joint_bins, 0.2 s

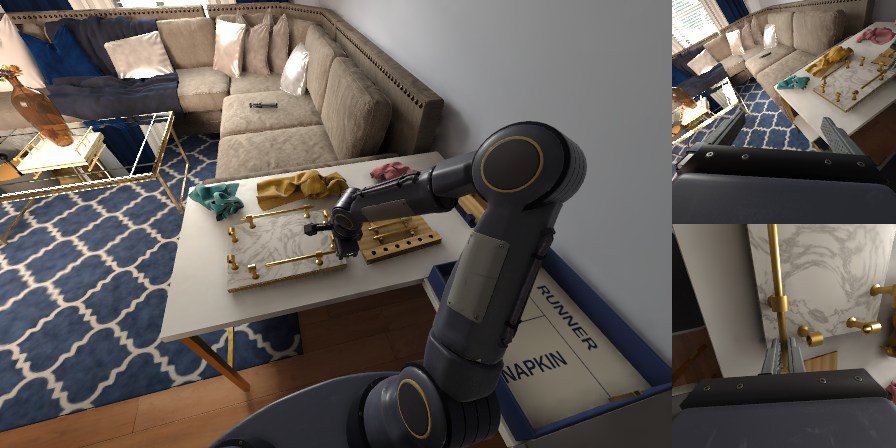R joints 6 27 14 113 -47 36 -44, 471 -182 66, 26 3 -96, 96 -8 26, 9. L joints 38 -9 -17 95 53 77 57, 377 443 370, 81 -40 -42, -56 -73 -38, 110. Torso joints 417. Base. Head -19 47. Camera 47 -25 669, 64 -22 -74, -33 -94 0

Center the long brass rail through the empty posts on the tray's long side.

120 132 128 127 124 129 139 1 128 128 128 129 128 128 127 255 129 128 128 128 128 128
